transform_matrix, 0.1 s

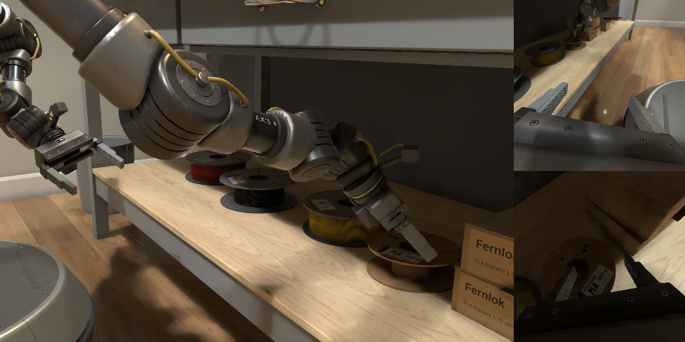R 719 -406 80, 58 -35 -74, -51 -86 0, 86. L 338 91 138, 40 -83 -38, -91 -33 -25, 110. Camera 60 -935 404, 53 81 -25, 84 -54 0
right matrix: 0.633 -0.514 0.578 0.719 -0.376 -0.858 -0.351 -0.406 0.677 0.005 -0.736 0.080; gripper: 0.086
left matrix: -0.080 -0.911 0.404 0.338 -0.449 -0.329 -0.831 0.091 0.890 -0.248 -0.383 0.138; gripper: 0.110

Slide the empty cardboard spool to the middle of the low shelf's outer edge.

right matrix: 0.632 -0.514 0.580 0.724 -0.376 -0.858 -0.351 -0.407 0.678 0.004 -0.735 0.077
left matrix: -0.081 -0.911 0.404 0.338 -0.449 -0.328 -0.831 0.091 0.890 -0.248 -0.383 0.138
